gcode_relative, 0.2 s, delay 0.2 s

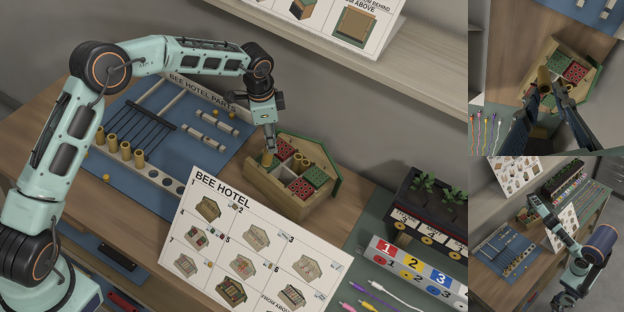R 652 -201 217, 15 -24 -96, 82 57 -1, 26. Base. Camera -168 -488 1201, 57 27 -78, 53 -84 9

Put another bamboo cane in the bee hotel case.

G91 G1 X27.5 Y-27.9 Z-8.0 A0.0 B-0.1 C4.4 S16.7
